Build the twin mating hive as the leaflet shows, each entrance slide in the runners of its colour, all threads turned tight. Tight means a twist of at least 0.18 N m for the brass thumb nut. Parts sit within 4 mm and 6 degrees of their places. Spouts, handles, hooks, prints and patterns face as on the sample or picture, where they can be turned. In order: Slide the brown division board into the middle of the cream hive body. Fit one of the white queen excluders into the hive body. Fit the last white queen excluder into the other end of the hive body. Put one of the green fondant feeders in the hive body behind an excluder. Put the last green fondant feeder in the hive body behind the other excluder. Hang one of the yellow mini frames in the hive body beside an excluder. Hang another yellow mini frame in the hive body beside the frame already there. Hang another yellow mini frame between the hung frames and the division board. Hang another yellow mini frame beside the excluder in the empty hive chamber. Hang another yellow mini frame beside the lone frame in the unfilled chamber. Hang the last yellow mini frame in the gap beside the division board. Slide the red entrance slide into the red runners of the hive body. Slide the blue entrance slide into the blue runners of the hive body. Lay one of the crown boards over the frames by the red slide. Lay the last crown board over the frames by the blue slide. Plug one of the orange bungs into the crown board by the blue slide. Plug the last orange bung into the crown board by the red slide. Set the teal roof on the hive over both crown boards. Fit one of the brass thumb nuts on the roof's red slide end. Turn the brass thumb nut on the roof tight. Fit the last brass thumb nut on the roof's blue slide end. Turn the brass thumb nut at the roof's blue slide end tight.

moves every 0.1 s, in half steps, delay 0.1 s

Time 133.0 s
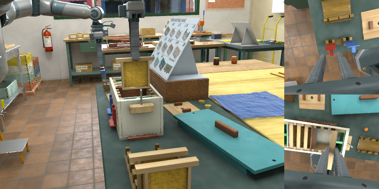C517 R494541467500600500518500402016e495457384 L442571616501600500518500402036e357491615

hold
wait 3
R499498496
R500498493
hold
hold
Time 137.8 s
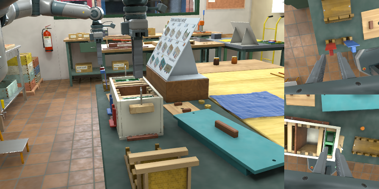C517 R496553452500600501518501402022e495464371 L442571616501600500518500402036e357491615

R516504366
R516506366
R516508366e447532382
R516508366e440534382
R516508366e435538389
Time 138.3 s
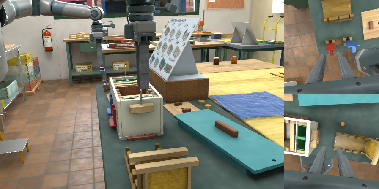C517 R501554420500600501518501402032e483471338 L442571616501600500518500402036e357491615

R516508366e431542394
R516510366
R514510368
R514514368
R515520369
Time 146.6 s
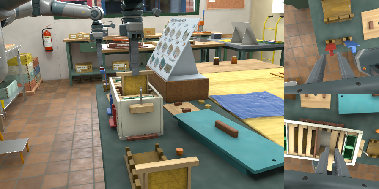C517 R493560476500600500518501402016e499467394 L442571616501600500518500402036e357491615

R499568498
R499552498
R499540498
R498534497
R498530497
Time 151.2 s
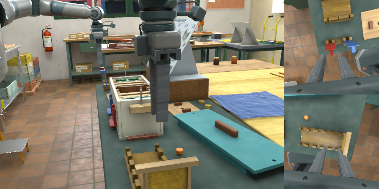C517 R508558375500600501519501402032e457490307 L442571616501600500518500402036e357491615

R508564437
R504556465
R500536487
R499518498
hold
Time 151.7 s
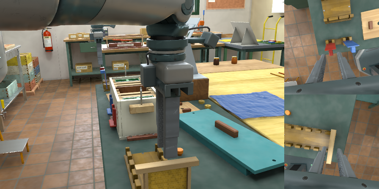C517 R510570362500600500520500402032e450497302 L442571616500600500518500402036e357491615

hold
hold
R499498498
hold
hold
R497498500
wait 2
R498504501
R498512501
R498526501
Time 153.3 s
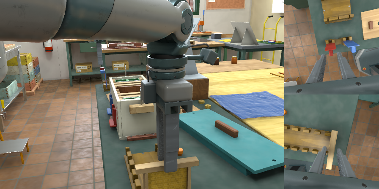C517 R510577363500600500520500402032e451498302 L442571616500600500518500402036e357491615

hold
hold
R500498500500500500480
hold
hold
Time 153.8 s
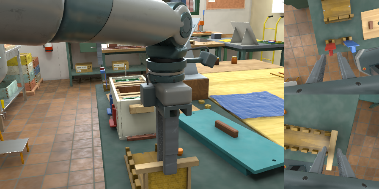C517 R510578363500600500520500402016e451498302 L442571616500600500518500402036e357491615

R497498500
R497496500
R497486500500500500494
R497472500
R497450500
R497430502
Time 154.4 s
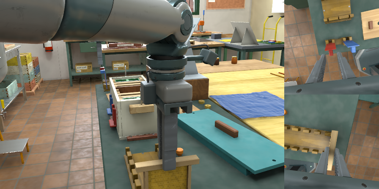C517 R510575363500600500520500402016e451497302 L442571616500600500518500402036e357491615

R494416522
R492412546
R486420578
R482432600e561444545
R480442614
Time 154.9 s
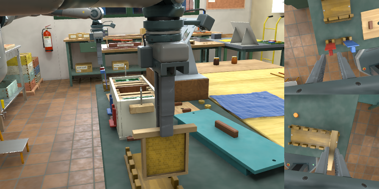C517 R509559371500600500520500402016e456491306 L442571616500600500518500402036e357491615

R479446620
R477448619
R477448619e569438576
R478448618e566434583
R479448620e564434590
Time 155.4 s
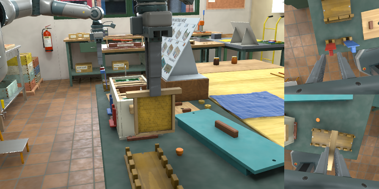C517 R505548394500600499520499402016e469481318 L442571616500600500518500402036e357491615

R479446620e560436595
R478448618501502502500e555438598
R478446618
R478448618
R478448618502500499500
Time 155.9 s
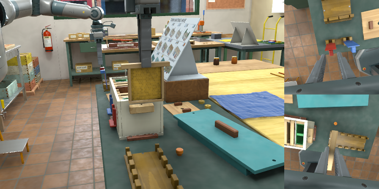C517 R501537421500600499519500402016e481466338 L442571616500600500518500402036e357490615

R478448618e533448612
R478450618e526448615
R479450620e521450619
R478456621e518456621
R479464623e514464624
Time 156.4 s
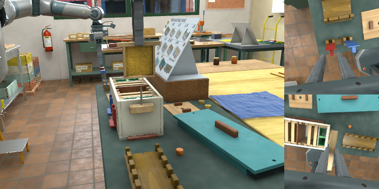C517 R497525450500600499519499402016e489452368 L442571616500600500518500402036e357491615

R477480624
R479498623
R479532613
R481562596
R487588567
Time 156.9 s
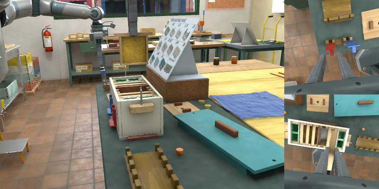C517 R492525476500600499519499402016e492450393 L442571617501600500518500402036e357491615

R493594540
R496580515
R497556502
R498528497
R498510497500502500500
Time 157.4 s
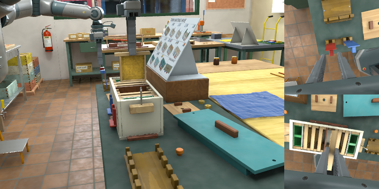C517 R491541484500600500519500402016e495457400 L442571616500600500518500402036e357491615

hold
hold
hold
hold
hold
hold
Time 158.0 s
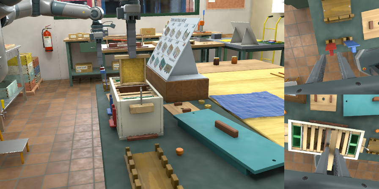C517 R491542484500600500518500402016e496458400 L442571616501600500518500402036e357491615

hold
R499498496
Re500498503
hold
R498498497
hold
R497504500
R497512500
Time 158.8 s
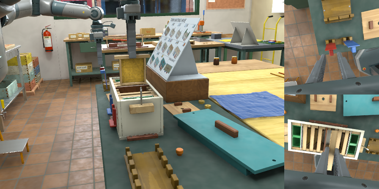C517 R491543484500600500518500402016e495457400 L442571616501600500518500402036e357491615

R497530500
R499552498502500499500
R499570498
R499582498
R498584497
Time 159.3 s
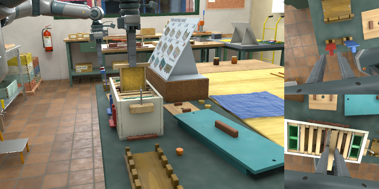C517 R491552484500600500518500402016e497462401 L442571616501600500518500402036e357491615

R498584497e515546516
R498574497e512540516
R499558498
R498546497
R498536497
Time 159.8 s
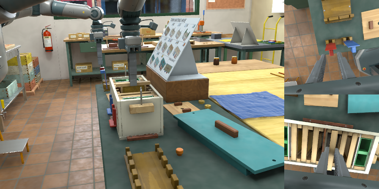C517 R491569484500600500518500402016e500470404 L442571617501600500518500402036e357490615

R499532496
R499526498
R499518498
R499510498
hold
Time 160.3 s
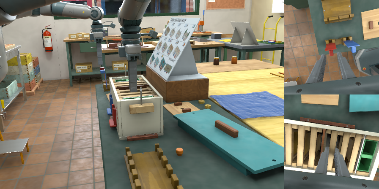C517 R491575484500600500518500402016e501475405 L442571616501600500518500402036e357490615

hold
R498500497500500500510 L499504498500500497500
R498500497500500500506 L500514497502500493500
L500530497501500492500
L500542497501500492500
L499542498
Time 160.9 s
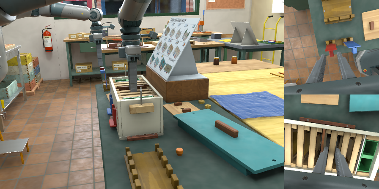C517 R491575484500600500518500402022e501475406 L442573617503600501518500402036e355492615

L499534498
L499518498
hold
hold
hold
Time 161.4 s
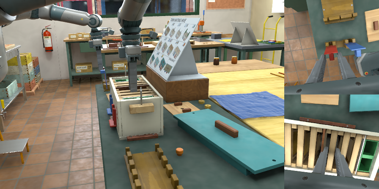C517 R491575484500600500518500402022e501475406 L442580617505600501518500402036e355494615

L498498497500500500473
hold
hold
hold
R500490497 L500490497
R500478497 L500476497500500500495
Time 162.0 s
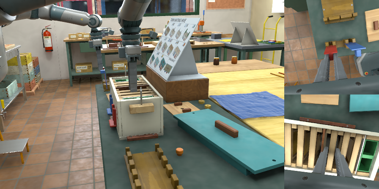C517 R491575484500600500518500402022e501475406 L442580617505600501518500402012e355494615

R508456494 L500454497
R520432490 L499434496
R549428479 L498414497
R584442465 L498398497
R613466454 L495390484e498470497
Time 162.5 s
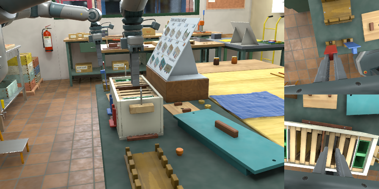C517 R496564482500600500518500402022e500470400 L442569617506600501518500402012e353491615

R627480450 L491386462501500502500e499464496
R629488449 L486398431
R621488452e505516479 L476420401
R602490459e504516489 L469448381
R575492470e503510498 L465470369
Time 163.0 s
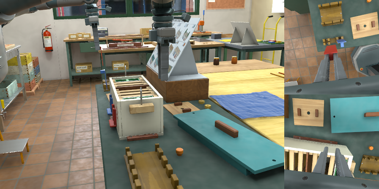C517 R520561473499600500518500402022e501473392 L440549607506600502518501402012e351486614

R546496481 L466486363497500502500
L468496359
R506498495 L472504359498500504500
L477506358
L481506357e568460492
